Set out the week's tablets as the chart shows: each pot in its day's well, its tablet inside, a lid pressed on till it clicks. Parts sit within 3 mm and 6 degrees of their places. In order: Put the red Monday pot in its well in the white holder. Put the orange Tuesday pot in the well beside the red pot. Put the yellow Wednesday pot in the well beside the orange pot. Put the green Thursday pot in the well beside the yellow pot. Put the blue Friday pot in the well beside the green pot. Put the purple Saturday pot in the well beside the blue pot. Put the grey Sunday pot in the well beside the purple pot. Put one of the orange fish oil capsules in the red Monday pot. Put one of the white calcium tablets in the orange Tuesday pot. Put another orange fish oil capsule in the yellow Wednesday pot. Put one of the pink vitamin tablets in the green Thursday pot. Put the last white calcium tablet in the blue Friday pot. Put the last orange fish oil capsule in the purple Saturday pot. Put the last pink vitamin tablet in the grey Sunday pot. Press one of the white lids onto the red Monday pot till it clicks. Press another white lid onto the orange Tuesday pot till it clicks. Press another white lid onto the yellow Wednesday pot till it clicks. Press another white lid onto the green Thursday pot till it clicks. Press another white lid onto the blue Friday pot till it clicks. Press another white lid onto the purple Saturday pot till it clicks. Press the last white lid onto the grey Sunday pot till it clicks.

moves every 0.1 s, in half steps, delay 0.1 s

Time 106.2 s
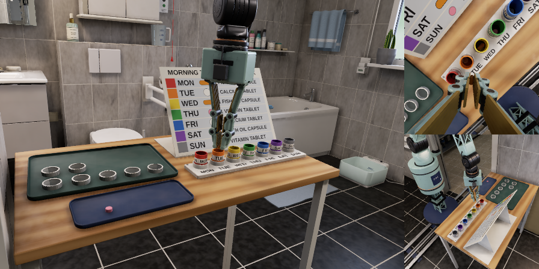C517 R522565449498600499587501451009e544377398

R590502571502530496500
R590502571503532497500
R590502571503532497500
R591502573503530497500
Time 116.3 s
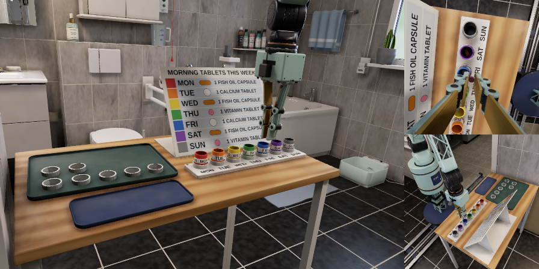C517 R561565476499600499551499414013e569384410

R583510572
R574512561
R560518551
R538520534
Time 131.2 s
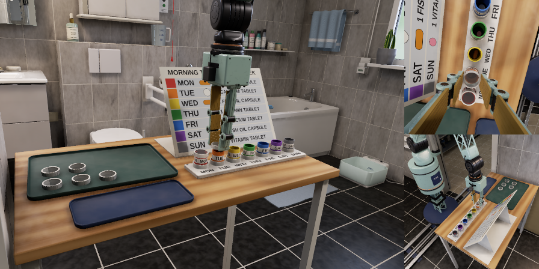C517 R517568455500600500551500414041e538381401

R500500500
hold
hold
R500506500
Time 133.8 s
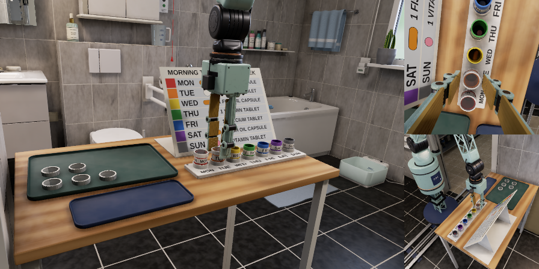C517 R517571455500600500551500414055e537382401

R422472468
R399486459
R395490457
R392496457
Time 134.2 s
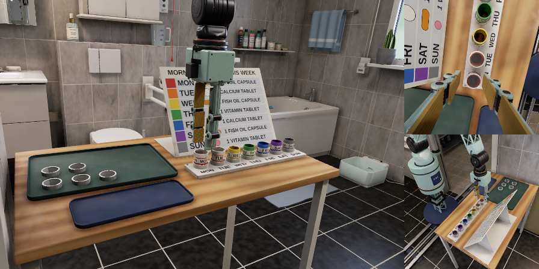C517 R500565448500600501551501414055e526379393

R393500456
R393502456
R395502457
R395504457
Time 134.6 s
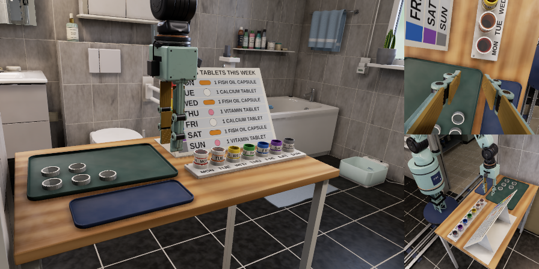C517 R478565439501600501551500414055e511381386

R393506456
R395516457
R402524459
R419536468
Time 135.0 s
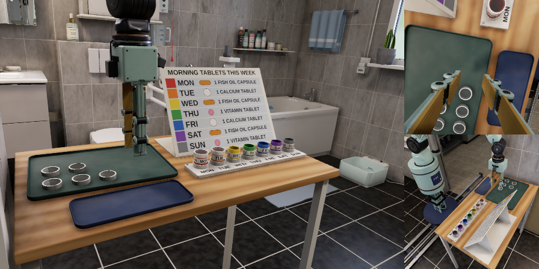C517 R456567430502600501551500414055e497385380

R441542476
R469542487
R488532495
R498518501
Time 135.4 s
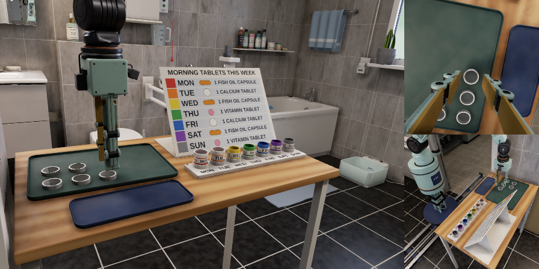C517 R445575425502600500551499414055e490392380

hold
hold
hold
R502510499
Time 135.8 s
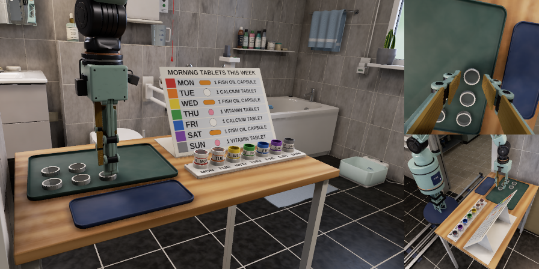C517 R445576426500600500551500414055e490392381

R502520499
R500524500
R500520500
R500514500
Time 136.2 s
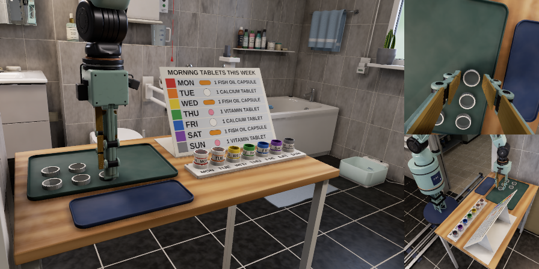C517 R445580426500600500551500414055e488395382

R500510500
hold
R500502500
R500500500500500500460
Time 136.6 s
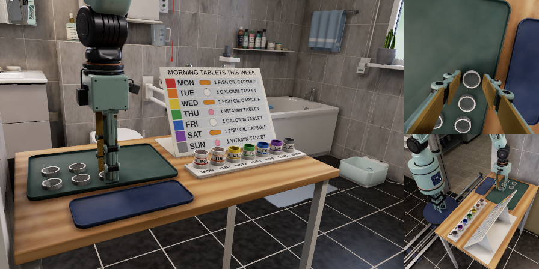C517 R445582426500600500551500414055e488396383

R500500500500500500460
R500500500500500500460
hold
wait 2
R500500500500500500460
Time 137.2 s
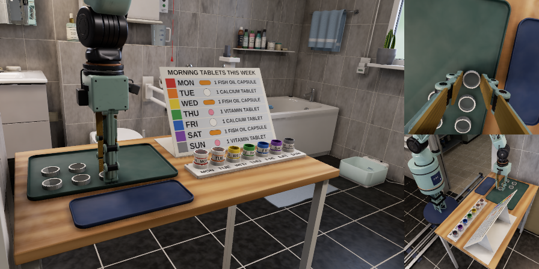C517 R445582426500600500551500414041e488396383

R500500500500500500490
R500496500500500500490
R500482500500500500490
R504464502
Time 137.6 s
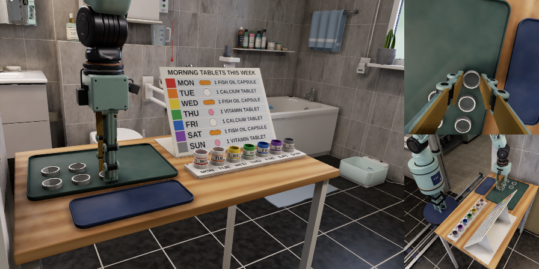C517 R445581426500600500551500414041e488395382

R523442509
R545434520
R568440529
R585458537
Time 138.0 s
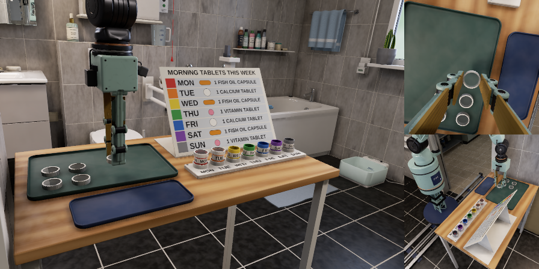C517 R454568429499600501551501414041e498385381

R596478540
R597486542
R595494543
R597498542
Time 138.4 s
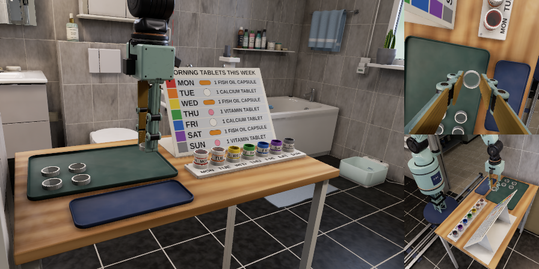C517 R474564438499600500551501414041e512380386

R597500542
R597502542
R597500542
R598500544
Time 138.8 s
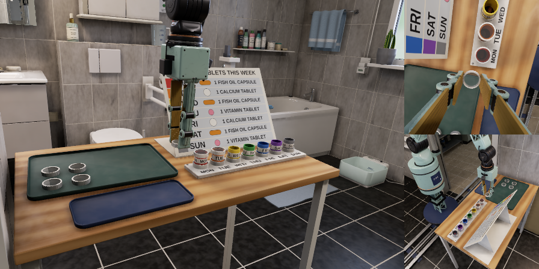C517 R494564447499600500551500414041e525379393

R597500542
R597504542
R594506542
R591508541
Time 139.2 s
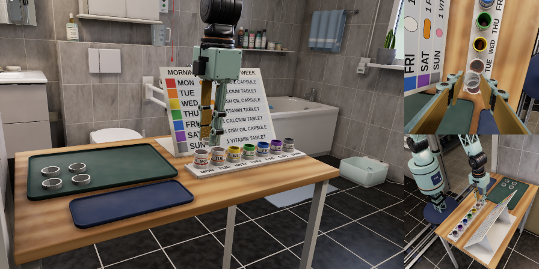C517 R515565456499600499551500414041e538379399

R578510535
R564512528
R541514518
R519514510
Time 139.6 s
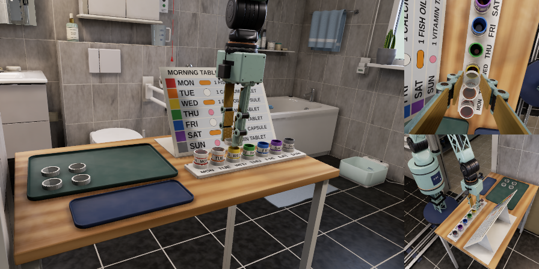C517 R529567462499600499551500414041e547381404

R505510503
hold
hold
hold
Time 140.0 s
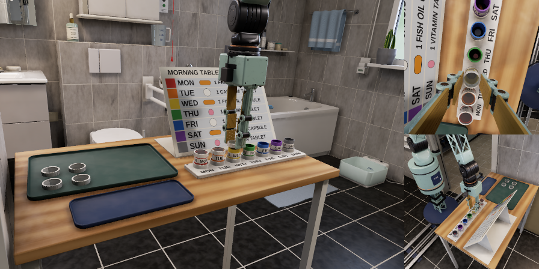C517 R529568462500600500551500414041e546382404

R500506500
R501512502
R501516502
R500514500
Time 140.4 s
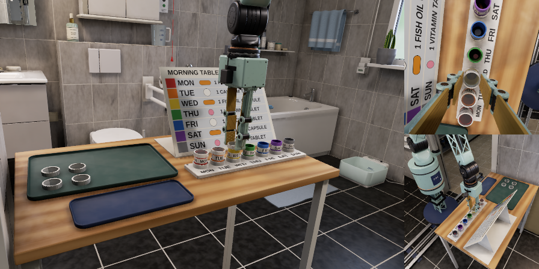C517 R530571462500600500551500414041e546384406

R500514500
R500518500
R500520500
R500528500
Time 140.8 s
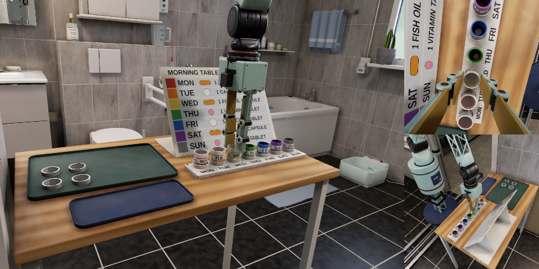C517 R530572462500600500551500414041e546385407

R500526500
hold
hold
hold
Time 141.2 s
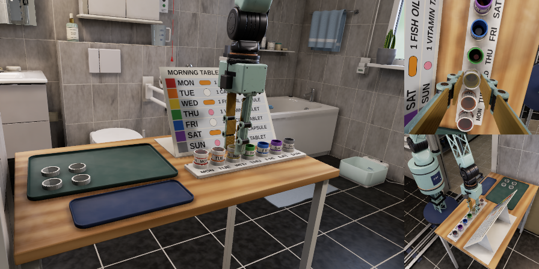C517 R530573463500600500551500414040e546386408

R499508498500500500510
R499502498500500500514
R500500500
hold
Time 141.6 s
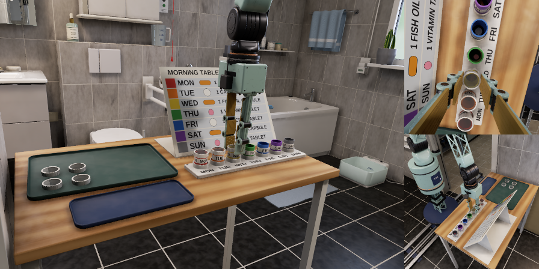C517 R529573462500600500551500414050e546385407

R500500500
hold
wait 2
R500480500
R492464496
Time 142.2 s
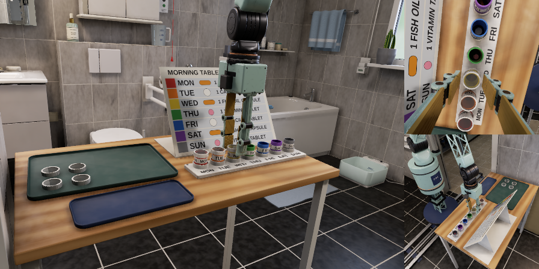C517 R529573462500600500551500414055e546384407

R462460482
R428472469
R406484458
R401490455
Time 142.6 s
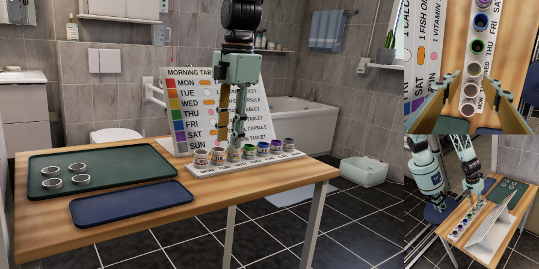C517 R519566458500600501551501414055e538380399

R401496455
R401498455
R401500455
R399502456
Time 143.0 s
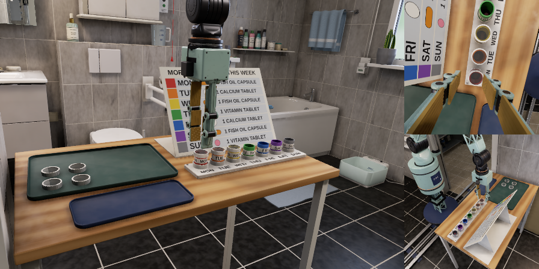C517 R498565448501600501551500414055e524379392

R401500455
R401500455
R401500455
R399502456
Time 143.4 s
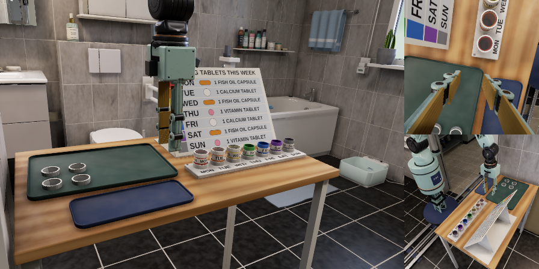C517 R477565439501600501551500414055e511381386

R398500455
R399502456
R401504455
R401508455
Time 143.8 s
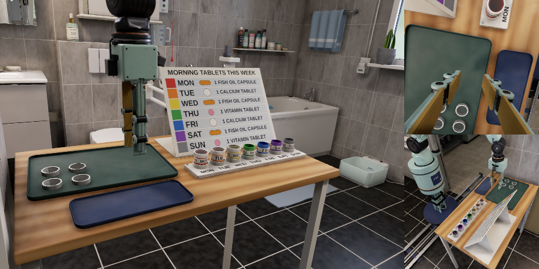C517 R456565429502600501551500414055e498384378

R403516455
R409524459
R428536469
R448544478
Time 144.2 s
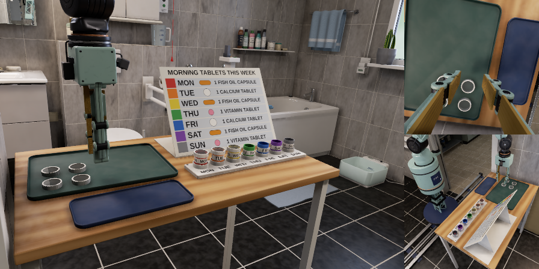C517 R436569420502600501551500414055e486390373

R473540489
R489530496
R500514500
hold
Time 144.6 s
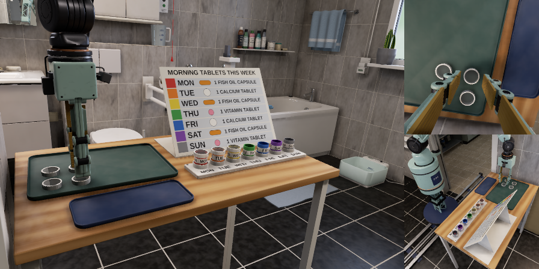C517 R431576418501600500551500414055e481395374

hold
R500500500
hold
R500510500
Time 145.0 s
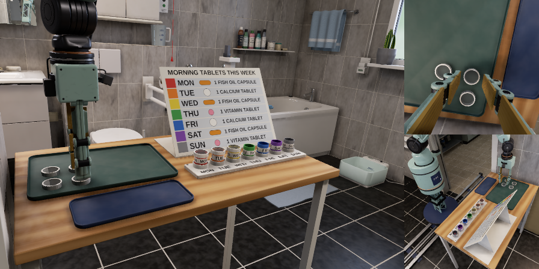C517 R431576418500600500551500414055e482394375

R500518500
R500524500
R500520500
R500514500
